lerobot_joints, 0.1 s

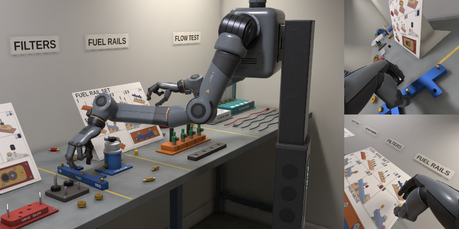R joints 10 61 -53 111 -50 -36 107, 550 -161 186, 61 13 -78, 77 17 62, 30, tips 17 23 124, 26 71 125, 6 70 125, -13 40 67. L joints 14 12 3 76 -23 -77 72, 562 437 65, 0 -1 -100, -34 -94 0, 46, tips 17 -16 124, 26 -78 124, 6 -78 124, -13 -40 66. Torso joints 827. Base. Camera -254 1623 544, 36 -91 -21, -93 -37 0
{"right_j1.pos": 9.8, "right_j2.pos": 60.5, "right_j3.pos": -52.6, "right_j4.pos": 110.9, "right_j5.pos": -50.5, "right_j6.pos": -36.2, "right_j7.pos": 107.0, "right_grip.pos": 32, "right_thumb_x.pos": 17.0, "right_thumb_y.pos": 23.4, "right_thumb_z.pos": 123.6, "right_index_x.pos": 25.7, "right_index_y.pos": 70.6, "right_index_z.pos": 124.9, "right_middle_x.pos": 5.6, "right_middle_y.pos": 70.1, "right_middle_z.pos": 124.6, "right_ring_x.pos": -13.1, "right_ring_y.pos": 40.2, "right_ring_z.pos": 66.6, "left_j1.pos": 13.7, "left_j2.pos": 11.9, "left_j3.pos": 3.0, "left_j4.pos": 76.1, "left_j5.pos": -23.3, "left_j6.pos": -77.3, "left_j7.pos": 72.4, "left_grip.pos": 48, "left_thumb_x.pos": 16.7, "left_thumb_y.pos": -15.7, "left_thumb_z.pos": 123.8, "left_index_x.pos": 26.4, "left_index_y.pos": -77.9, "left_index_z.pos": 124.4, "left_middle_x.pos": 5.6, "left_middle_y.pos": -78.0, "left_middle_z.pos": 124.5, "left_ring_x.pos": -13.1, "left_ring_y.pos": -40.0, "left_ring_z.pos": 66.4, "t1.pos": 827.2, "forward.pos": 0.0, "left.pos": 0.0, "turn_left.pos": 0.0}

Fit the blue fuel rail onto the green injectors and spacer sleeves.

{"right_j1.pos": 9.8, "right_j2.pos": 60.5, "right_j3.pos": -52.6, "right_j4.pos": 110.9, "right_j5.pos": -50.5, "right_j6.pos": -36.2, "right_j7.pos": 107.0, "right_grip.pos": 32, "right_thumb_x.pos": 16.9, "right_thumb_y.pos": 23.8, "right_thumb_z.pos": 123.7, "right_index_x.pos": 25.6, "right_index_y.pos": 70.8, "right_index_z.pos": 125.1, "right_middle_x.pos": 5.6, "right_middle_y.pos": 70.4, "right_middle_z.pos": 124.6, "right_ring_x.pos": -13.1, "right_ring_y.pos": 40.1, "right_ring_z.pos": 67.1, "left_j1.pos": 13.7, "left_j2.pos": 11.9, "left_j3.pos": 2.8, "left_j4.pos": 74.8, "left_j5.pos": -23.5, "left_j6.pos": -76.2, "left_j7.pos": 73.1, "left_grip.pos": 48, "left_thumb_x.pos": 16.7, "left_thumb_y.pos": -15.4, "left_thumb_z.pos": 123.8, "left_index_x.pos": 26.1, "left_index_y.pos": -78.1, "left_index_z.pos": 124.4, "left_middle_x.pos": 5.6, "left_middle_y.pos": -78.1, "left_middle_z.pos": 124.5, "left_ring_x.pos": -13.2, "left_ring_y.pos": -39.9, "left_ring_z.pos": 66.4, "t1.pos": 827.2, "forward.pos": -0.1, "left.pos": 0.0, "turn_left.pos": 0.0}
